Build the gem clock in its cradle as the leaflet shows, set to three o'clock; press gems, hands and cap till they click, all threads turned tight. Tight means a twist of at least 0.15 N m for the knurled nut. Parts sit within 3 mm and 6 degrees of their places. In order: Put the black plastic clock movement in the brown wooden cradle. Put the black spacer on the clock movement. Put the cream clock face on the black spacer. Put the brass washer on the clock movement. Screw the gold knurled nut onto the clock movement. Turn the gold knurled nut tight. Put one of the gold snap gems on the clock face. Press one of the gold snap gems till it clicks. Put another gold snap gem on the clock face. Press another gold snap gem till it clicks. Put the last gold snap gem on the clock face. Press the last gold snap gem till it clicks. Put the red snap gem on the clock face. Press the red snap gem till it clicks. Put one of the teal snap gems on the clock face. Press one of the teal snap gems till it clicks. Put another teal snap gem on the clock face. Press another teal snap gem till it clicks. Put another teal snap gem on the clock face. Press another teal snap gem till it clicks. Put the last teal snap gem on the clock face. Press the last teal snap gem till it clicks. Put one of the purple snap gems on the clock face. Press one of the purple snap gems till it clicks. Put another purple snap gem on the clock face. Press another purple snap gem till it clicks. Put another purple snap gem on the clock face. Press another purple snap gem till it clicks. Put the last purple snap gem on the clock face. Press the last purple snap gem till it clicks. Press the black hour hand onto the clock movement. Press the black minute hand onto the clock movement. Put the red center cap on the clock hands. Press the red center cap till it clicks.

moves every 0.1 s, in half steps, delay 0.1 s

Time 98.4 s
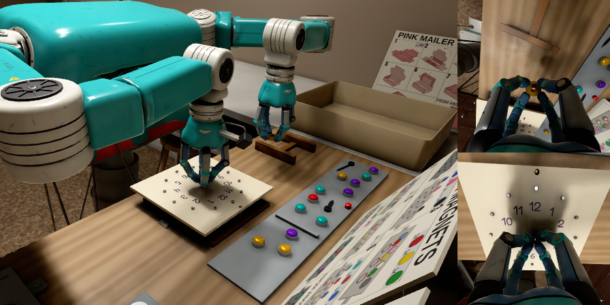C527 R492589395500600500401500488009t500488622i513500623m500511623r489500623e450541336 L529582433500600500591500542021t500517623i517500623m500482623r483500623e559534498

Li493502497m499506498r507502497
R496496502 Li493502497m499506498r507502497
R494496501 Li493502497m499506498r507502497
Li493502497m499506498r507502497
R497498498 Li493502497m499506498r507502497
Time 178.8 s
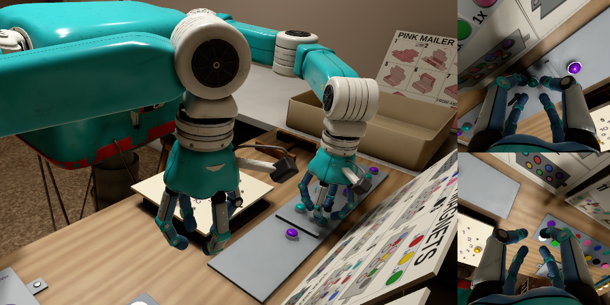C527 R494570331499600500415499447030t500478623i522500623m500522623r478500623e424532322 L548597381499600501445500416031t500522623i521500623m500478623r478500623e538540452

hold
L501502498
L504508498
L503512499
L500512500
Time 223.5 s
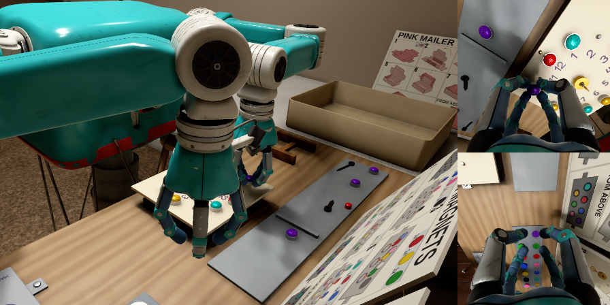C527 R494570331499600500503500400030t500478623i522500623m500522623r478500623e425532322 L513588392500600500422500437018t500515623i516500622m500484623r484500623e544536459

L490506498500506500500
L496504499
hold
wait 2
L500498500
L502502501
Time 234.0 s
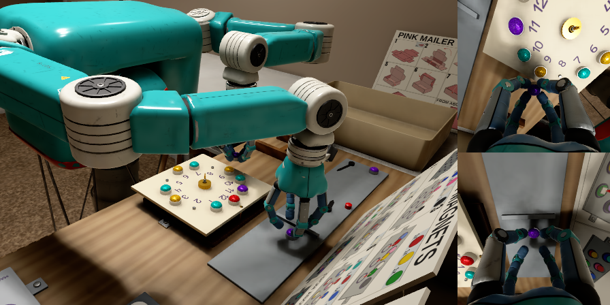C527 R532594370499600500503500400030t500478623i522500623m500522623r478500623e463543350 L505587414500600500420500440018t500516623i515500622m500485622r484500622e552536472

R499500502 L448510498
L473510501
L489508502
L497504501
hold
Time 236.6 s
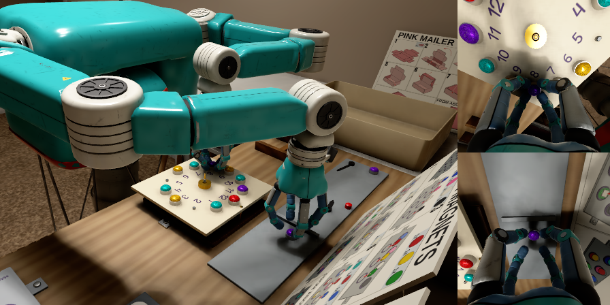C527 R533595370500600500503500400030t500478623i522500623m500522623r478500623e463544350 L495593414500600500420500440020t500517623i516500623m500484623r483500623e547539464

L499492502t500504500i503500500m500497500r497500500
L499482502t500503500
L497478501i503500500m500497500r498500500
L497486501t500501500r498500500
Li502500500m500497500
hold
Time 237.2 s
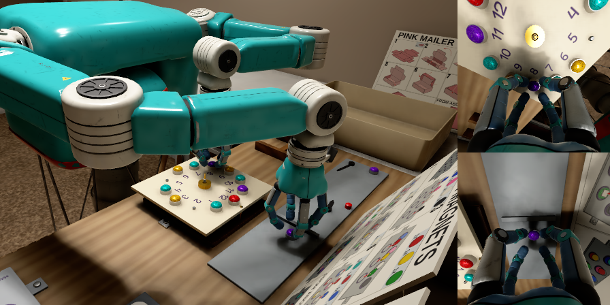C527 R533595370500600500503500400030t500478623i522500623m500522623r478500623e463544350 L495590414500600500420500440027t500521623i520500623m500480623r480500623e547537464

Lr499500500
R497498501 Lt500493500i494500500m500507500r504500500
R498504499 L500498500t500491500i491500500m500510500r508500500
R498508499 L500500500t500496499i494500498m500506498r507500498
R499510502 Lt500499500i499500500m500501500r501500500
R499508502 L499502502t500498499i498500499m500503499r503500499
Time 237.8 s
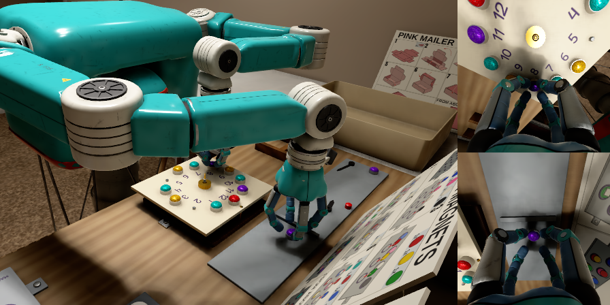C527 R533596370500600500503500400030t500478623i522500623m500522623r478500623e463544350 L495590413500600500420500440015t500514623i515500623m500486623r484500623e547537464

R498508499 L497508501t500490496i487500494m500514494r513500494
R498510499 L497512501t500497501i497500501m500503501r503500501
R499510502 L499514502t500499500i499500500m500501500r501500500
R499508502 L499518502t500498498i496500498m500506497r505500497
hold
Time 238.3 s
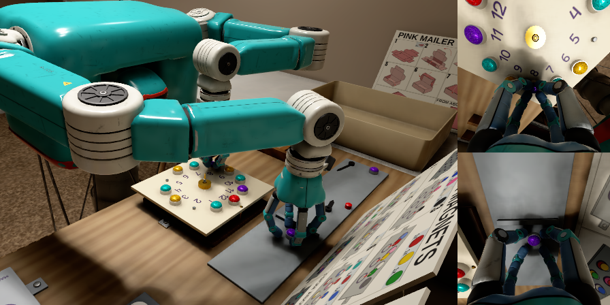C527 R532599370500600500503500400030t500478623i522500623m500522623r478500623e463546351 L495591413500600500420500440011t500512623i512500622m500487622r487500622e547538464

Lm500506497
Lt500498499
hold
Rt500504500i496500500m500496500r504500500 L500506500t500499500i498500499m500503499r503500499
R498502499 L503488502t500499500i499500500m500501500r501500500
Rt500505500r505500500 L517476507t500501500i501500500m500499500r499500500
R500504500t500504500i495500500m500495500r505500500 L539470515t500503499i504500500m500496500r496500500
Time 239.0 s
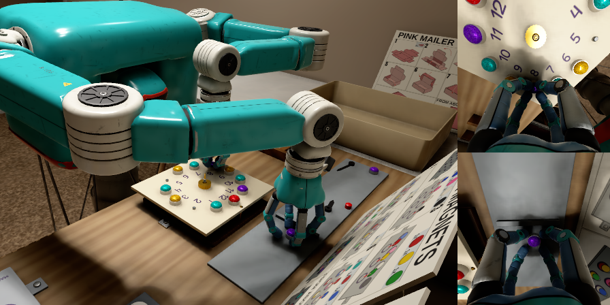C527 R532599370500600500503500400025t500481623i520500623m500519623r479500623e463546350 L496590414500600500420500440010t500512621i511500621m500488621r487500621e548537465

Rt500504500i495500500m500496500r506500500 L560476522t500508501i508500501m500492501r493500501
L582488530t500508502i509500502m500492502r493500502
Rt500503499i496500498m500496498r506500498 L594500533t500507502m500493502r494500502
Rt500504497i494500496m500493496r509500495 L597504533m500496501
L600506531i502500501
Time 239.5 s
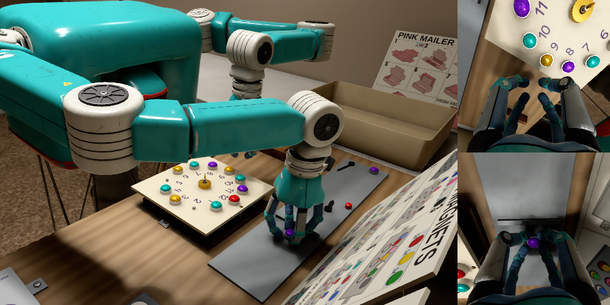C527 R532599370499600500503500400019t500484623i516500623m500516623r480500624e463546351 L516587421500600500420500440028t500521623i520500623m500480623r480500623e556536484

Rt500506498i494500498m500492497r509500497 L599506529
R500498500m500493498r505500499 L600506528500500500500i501500500
R498490499 L601506526
R493478500498498499500m500492497 L601506523
R483462503498494499500 L597506521
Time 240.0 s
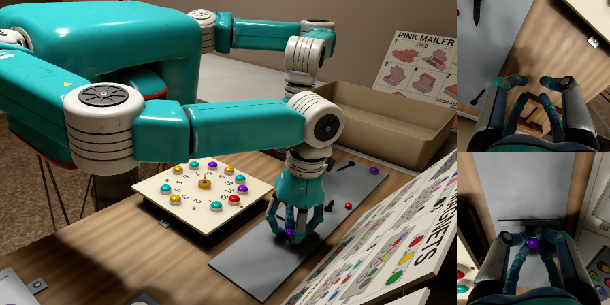C527 R533599370500600500503500400017t500485623i516500623m500516623r484500622e463546350 L542590428500600500420500440030t500522623i522500623m500478623r478500623e559537498

R464454507500486500500 L600506518500500500500
R440452509502478501500 L601508516
R419456512502470501500 L601508512
R406464513500466500500 L602508510
R398474514500464500500 L598508507
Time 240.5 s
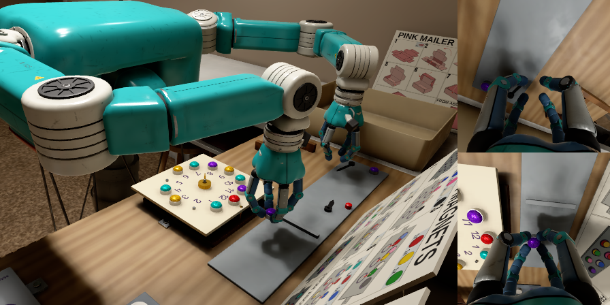C527 R520588372500600500520500402017t500485623i516500623m500516623r484500622e455541341 L570592432499600500420499440030t500522623i522500623m500478623r478500623e560538504

R395486515502462501500 L590510504
R402496515502462501500 L571510503
R413504513502466501500 L545508502
R434508510501472503500 L524506500
R461512507501480503500 L510504500
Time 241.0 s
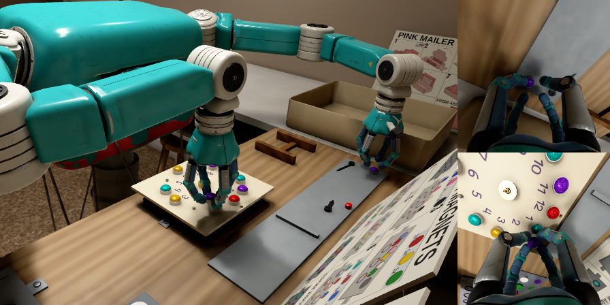C527 R493586375501600500553499415017t500485623i516500623m500516623r484500622e438541327 L592596433499600500420500440030t500522623i522500623m500478623r478500623e559540498

R482510505502488501500 L502502501
R492506502
R497502501500498500500
hold
Rt500506497m501492497
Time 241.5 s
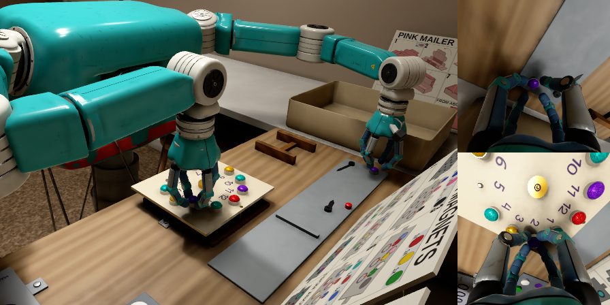C527 R489588376500600500560500420017t500485623i516500623m500516623r484500622e436543327 L592597433500600500420500440030t500522623i522500623m500478623r478500623e559541498

Rm501492497
Rm501492497
R499498502m502492496
R501502503m502492496
R501506503m502492496
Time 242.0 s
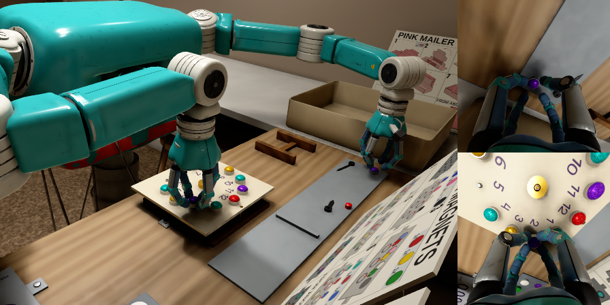C527 R489589376500600500560500420017t500485623i516500623m500516623r484500622e436543327 L592597433500600500420500440030t500522623i522500623m500478623r478500623e559541498

R499508502m502493497
R499508502m502493497
R499506502i493500497m502493497
R499506502m502492497
R499508502m502492497
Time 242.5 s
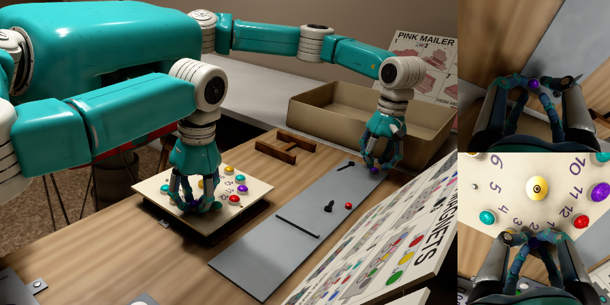C527 R489591376500600500560500420017t500485623i515500623m500516623r484500623e437544327 L592597433500600500420500440030t500522623i522500623m500478623r478500623e559541498

R497508501m502493497
R499496502m502493497
Rm502493497
Rm502492497
Rm502492496
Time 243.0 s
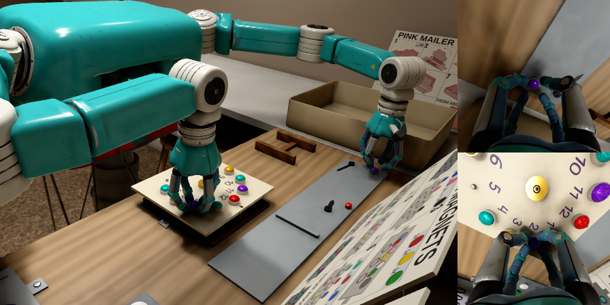C527 R489591376500600500560500420017t500485623i515500623m500516623r484500623e437544327 L592597433500600500420500440030t500522623i522500623m500478623r478500623e559541498

Rm502492497
Rm502492496
Rt500504498i496500498m501495498r503500499
R498498499t500501500i499500500m500499500r501500500
R498496499t500499500i501500500m500501500r499500500
Rt500497500i503500500m500503500r497500500
R499498502t500496500i504500500m500504500r496500500
Rt500496500i504500500m500504500r496500500
R499494502t500497500r498500500
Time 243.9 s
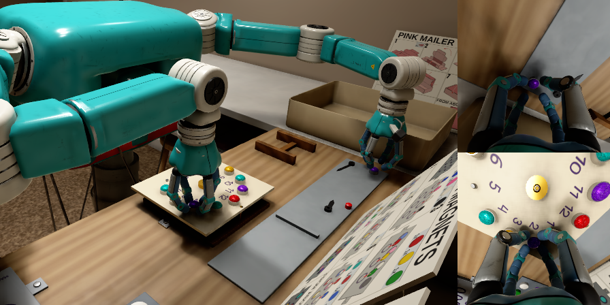C527 R489591376500600500560500420023t500482623i518500623m500518623r481500623e437544327 L592597433500600500420500440030t500522623i522500623m500478623r478500623e559541498

R497482501t500498500i502500500r499500500
R498476499r499500500
Rt500499500i501500500
hold
hold
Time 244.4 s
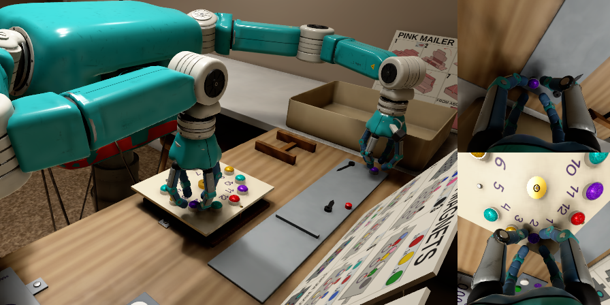C527 R489588376500600500560500420029t500479623i521500623m500521623r479500623e437542327 L592597433500600500420500440030t500522623i522500623m500478623r478500623e559541498

hold
Rt500503500i498500500m500497500r502500500 L499502502
R499498502t500505500i495500500m500495500r510500500 L500506500
R499500502t500505500m500495500 L500508500
R499502502t500505500i495500500m500495500r505500500 L499508502
R499506502t500505500i495500500m500495500r504500500 L499510502
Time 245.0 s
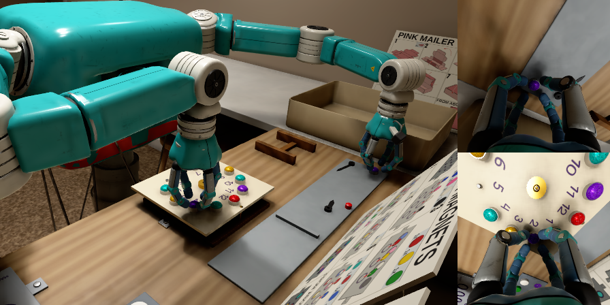C527 R489588376500600500560500420022t500483623i518500623m500518623r484500623e437543327 L593598433500600500420500440030t500522623i522500623m500478623r478500623e559541497

R499510502t500504500i495500500m500495500 L499510502
R499512502t500504498i494500497m500494497r507500497 L497508501
R499514502t500505497i493500496m500492496r510500496 L497506501
R499514502 L500504500
Rr509500496
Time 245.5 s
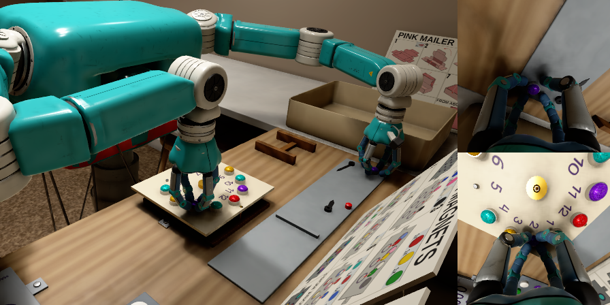C527 R489590376501600500560500420014t500487623i514500622m500514623r487500623e437544327 L592601433500600500420500440030t500522623i522500623m500478623r478500623e559543497

Rt500504498 Lm500499500r499500500
hold
R499508502t500503498i495500497m500495497r507500497 Lt500497500i497500500m500503500r504500500
R497496501t500501499i498500499m500498499r502500499 L500502500t500496500i496500500m500504500
R493480495t500499500i501500500m500501500r499500500 Lt500496500
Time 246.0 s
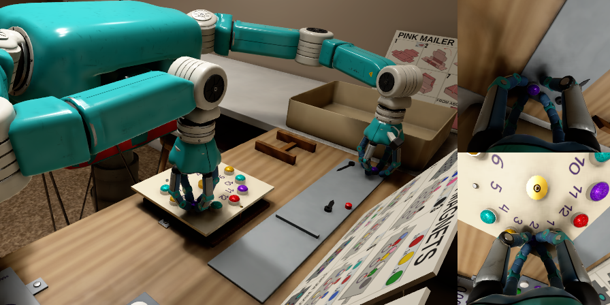C527 R489590376501600500560499420013t500487622i513500622m500514622r487500623e437544327 L592601433500600500420500440030t500522623i522500623m500478623r478500623e559543497

R482464480t500498500i502500500m500502500r498500500 Lt500496500i495500500m500505500r505500500
R469456464t500494501i506500501m500506501r493500501 Lt500496500i496500500m500504500r505500500
R455460445t500492501i508500501m500508501r491500501 Lr505500500
R445464432 Lt500499500i499500500r503500499
R438466428 Lt500497498i494500497m500507497r508500497
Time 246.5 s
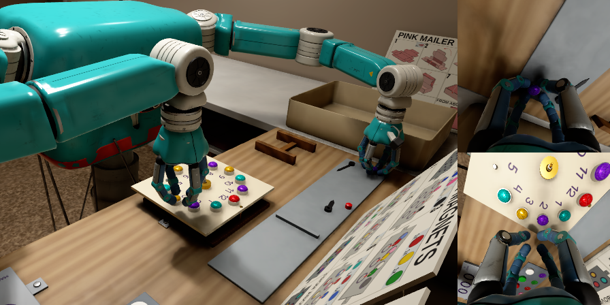C527 R483582369501600500560500420022t500482623i518500622m500518623r483500623e427539322 L592601433500600500420500440020t500516623i516500623m500483623r480500624e559543497

R436466427 Lt500496497i493500496m500508496r509500496
R436466427t500499500m500501500 Lt500495497i492500496m500509496r509500496
R436466427i501500500 Li494500498m500507497r506500498
R440468432 L498494499r505500498
R446472438 L496484499
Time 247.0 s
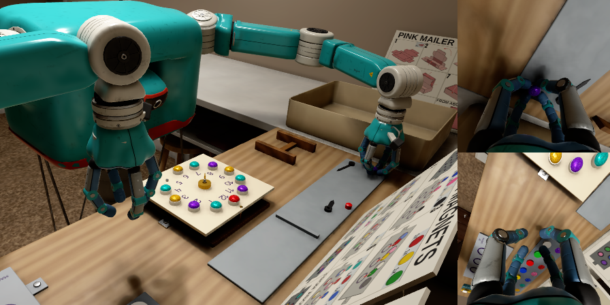C527 R465574348501600500560500420030t500478623i522500623m500522623r478500623e401532317 L593601433500600500420500440018t500516622i515500622m500485622r484500622e559543497

R460478453 L487470498
R473484469 L473460493
R487494486 L449464486
R495500497 L424472479
L409478476
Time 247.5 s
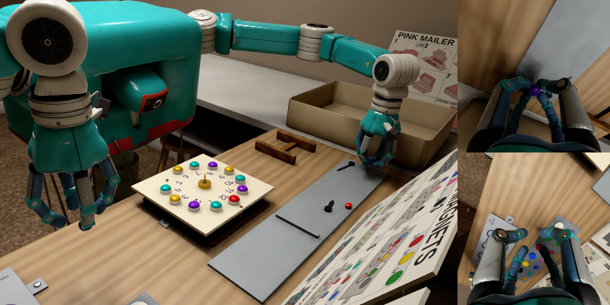C527 R456569337500600500560500420031t500478623i522500623m500522623r478500623e387528319 L586595431500600500420500440018t500516622i515500623m500484622r484500622e559540499

L403480474
L400482472
L398484471500500500500
L398486471
R499498502 L400484472
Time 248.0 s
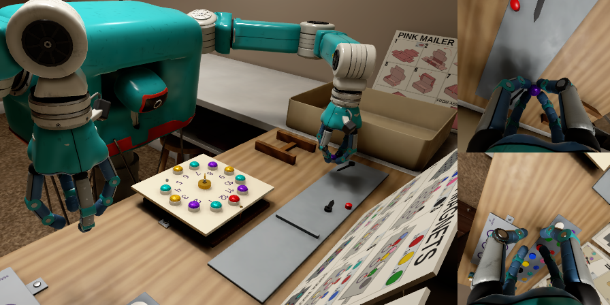C527 R456569337500600500560500420031t500478623i522500623m500522623r478500623e387528319 L560590424500600500420500440018t500516622i515500623m500484622r484500622e559538496

L400484472
L401484471
L401484471
L398484471
L400484472
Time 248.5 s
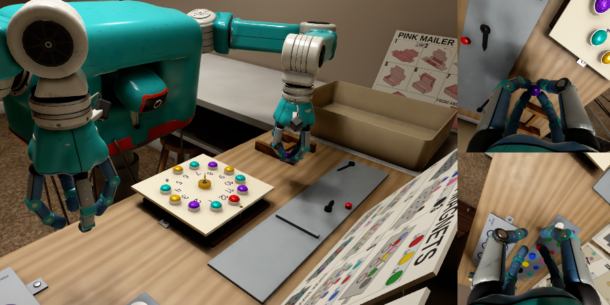C527 R456569337500600500560500420031t500478623i522500623m500522623r478500623e387528319 L533587416500600500420500440018t500516622i515500623m500484622r484500622e557537484

L400484472
L400484472
L398484471
L398486471
L400490472
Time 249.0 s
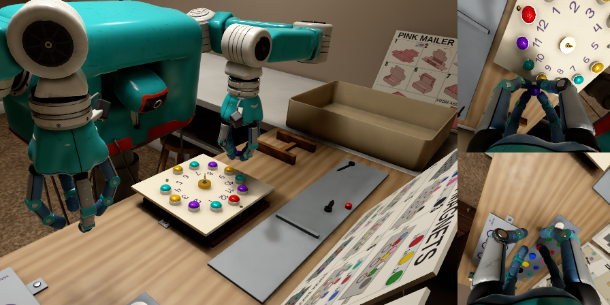C527 R456569337500600500560500420031t500478623i522500623m500522623r478500623e387528319 L506583408500600500420500440018t500516622i515500623m500484622r484500622e548535466

L403500472t500495499i493501497m501507497r505501498
L406512474
L415524475
L432530479
L455526488
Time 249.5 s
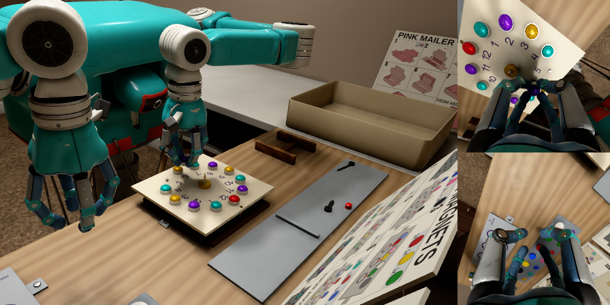C527 R456569337500600500560500420031t500478623i522500623m500522623r478500623e387528319 L480585400500600500420500440018t500515623i515500623m500484622r484500622e534534448

L475520495
L490512498
L497504501
L500500500
hold
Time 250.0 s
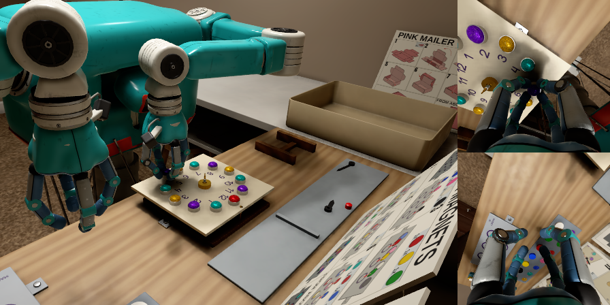C527 R456569337500600500560500420031t500478623i522500623m500522623r478500623e387528319 L473590398500600500420500440018t500515623i515500623m500484622r484500622e529537444

hold
hold
L499498502498500499500
L499502502t500495497i493501496m501507497r505501498
L499506502i493501496m501507497r505501498
L499508502i493501497m501507498r505501499
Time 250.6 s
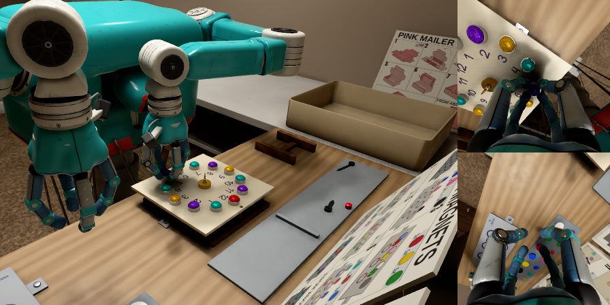C527 R456569337500600500560500420031t500478623i522500623m500522623r478500623e387528319 L473591398500600499420500440018t500515623i515500623m500484622r484500622e529537444

L499508502
L499506502
L500506500i494501497m501507497r505501497
L500508500
hold
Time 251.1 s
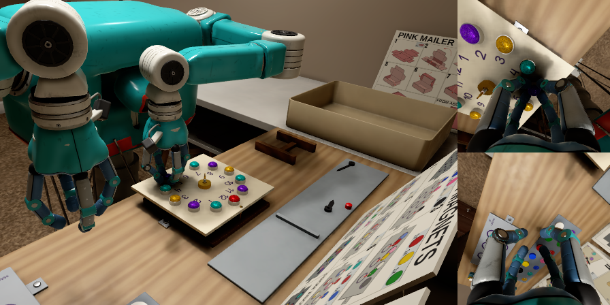C527 R456569337500600500560500420031t500478623i522500623m500522623r478500623e387528319 L473593398500600499420500440018t500515622i515500622m500484623r484500623e529539444

L499496502
hold
hold
hold
Li494501498m501507497r505501499
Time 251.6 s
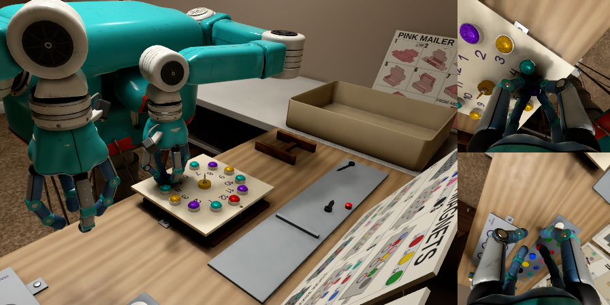C527 R456570337500600500560500420031t500478623i522500623m500522623r478500623e387528319 L473593398500600499420500440018t500515622i515500622m500484623r484500622e529539444

hold
Lt500497499i497500499m501504499r502501499
Lt500499500i500500499m500501500r500500499
L500496500t500502500i501500500m500498500r498500500
Lt500503500i503500500m500497500r497500500
L499492502t500504500i503500500m500496500r497500500
L499482502m500497500
L499480502i503500500m500497500
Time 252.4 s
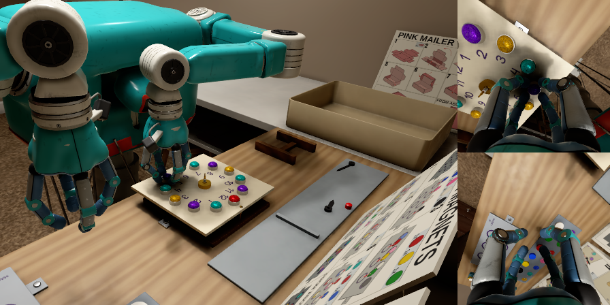C527 R456569337500600500560500420031t500478623i522500623m500522623r478500623e387528319 L473592398500600500420500440025t500519623i518500622m500481623r480500622e529538444

L499488502t500502500i503500501
Lr499500501
hold
Li501500500
Lt500492500i495500500m500505500r505500500
Lt500490500
L497500501t500495500i495500500m500505500r505500500
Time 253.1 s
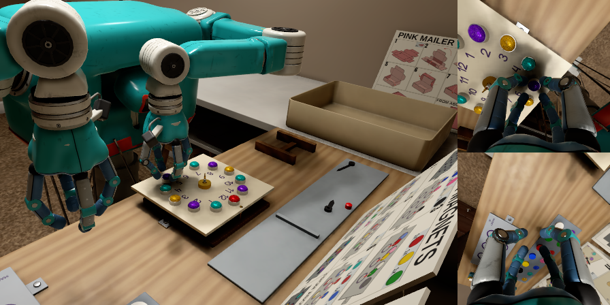C527 R456569337500600500560500420031t500478623i522500623m500522623r478500623e387528319 L474590398500600499420500440028t500520623i520500623m500479623r479500623e529537444

Lt500496500i494500500m500506500r505500500
L500504500i495500500m500505500r505500500
L500508500t500497499i495500498m500504498r504500498
L499512502t500493497i491500495m500509495r509500495
L499516502t500494497m500508496r508500496
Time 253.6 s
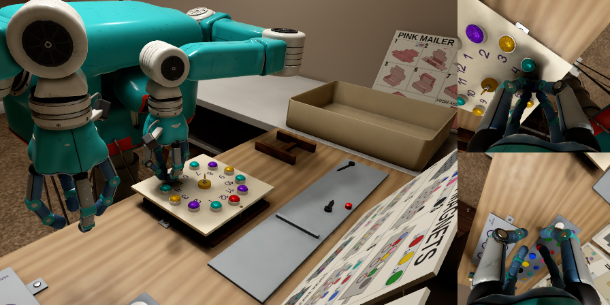C527 R456569337500600500560500420031t500478623i522500623m500522623r478500623e387528319 L473591398500600499420500440013t500512623i513500623m500486623r486500623e529537444

L499516502i494500497m500507497r507500497
hold
Li494500497
hold
hold
L502494501501498498500t500498499i497500499m500504499r503500499
